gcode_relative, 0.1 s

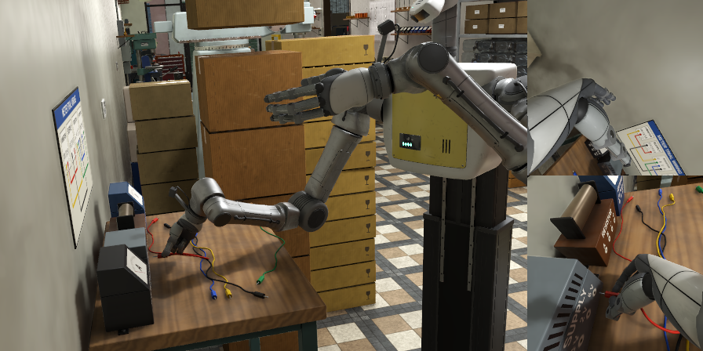R 627 -536 38, 70 -6 -71, -49 -77 -41, 1, tips 17 37 122, 19 61 124, 7 48 69, -11 46 61. L 646 21 540, 19 -98 -8, -95 -20 24, 104, tips 9 10 133, 25 -112 135, 7 -113 135, -11 -113 131. Base. Camera 1360 723 656, -65 -72 -27, -73 68 -6

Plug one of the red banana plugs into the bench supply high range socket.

T1 G91 G1 X2.5 Y-1.2 Z0.1 A0.0 B0.0 C0.2 S0.0
